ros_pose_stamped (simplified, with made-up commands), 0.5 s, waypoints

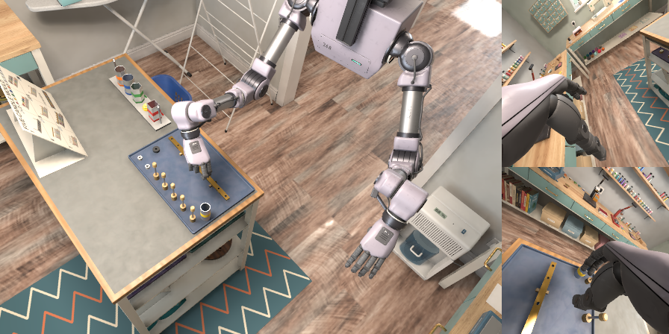R 623 -177 164, 1 0 -100, 42 91 1, 48, tips 15 16 124, 23 79 125, 5 79 125, -11 40 66, -27 38 60. L 592 425 292, 0 0 -100, -100 0 0, 96, tips 15 12 123, 26 -105 124, 5 -106 125, -16 -106 122, -40 -102 103. Base. Camera 1174 364 1292, -49 -30 -82, -62 78 9
right_pose: {position: {x: 0.6228, y: -0.1769, z: 0.1643}, orientation: {x: 0.214, y: 0.977, z: 0.002, w: 0.005}}
right_gripper: {position: 0.0482}
right_thumb: {thumb_x: 0.0147, thumb_y: 0.0155, thumb_z: 0.1245}
right_index: {index_x: 0.0234, index_y: 0.0787, index_z: 0.1255}
right_middle: {middle_x: 0.0050, middle_y: 0.0788, middle_z: 0.1252}
right_ring: {ring_x: -0.0113, ring_y: 0.0401, ring_z: 0.0665}
right_little: {little_x: -0.0271, little_y: 0.0377, little_z: 0.0599}
left_pose: {position: {x: 0.5921, y: 0.4252, z: 0.2925}, orientation: {x: -0.707, y: 0.707, z: 0.000, w: 0.001}}
left_gripper: {position: 0.0960}
left_thumb: {thumb_x: 0.0150, thumb_y: 0.0120, thumb_z: 0.1231}
left_index: {index_x: 0.0259, index_y: -0.1054, index_z: 0.1244}
left_middle: {middle_x: 0.0050, middle_y: -0.1062, middle_z: 0.1253}
left_ring: {ring_x: -0.0161, ring_y: -0.1063, ring_z: 0.1217}
left_little: {little_x: -0.0397, little_y: -0.1020, little_z: 0.1032}
base: {forward: 0.0000, left: 0.0000, turn_left: 0.000}

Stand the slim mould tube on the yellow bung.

right_pose: {position: {x: 0.6228, y: -0.1769, z: 0.1643}, orientation: {x: 0.214, y: 0.977, z: 0.001, w: 0.004}}
right_gripper: {position: 0.0479}
right_thumb: {thumb_x: 0.0149, thumb_y: 0.0157, thumb_z: 0.1244}
right_index: {index_x: 0.0235, index_y: 0.0786, index_z: 0.1255}
right_middle: {middle_x: 0.0050, middle_y: 0.0789, middle_z: 0.1252}
right_ring: {ring_x: -0.0113, ring_y: 0.0394, ring_z: 0.0659}
right_little: {little_x: -0.0271, little_y: 0.0380, little_z: 0.0593}
left_pose: {position: {x: 0.5923, y: 0.4251, z: 0.2925}, orientation: {x: -0.707, y: 0.707, z: 0.000, w: 0.000}}
base: {forward: 0.0722, left: 0.0766, turn_left: -0.001}
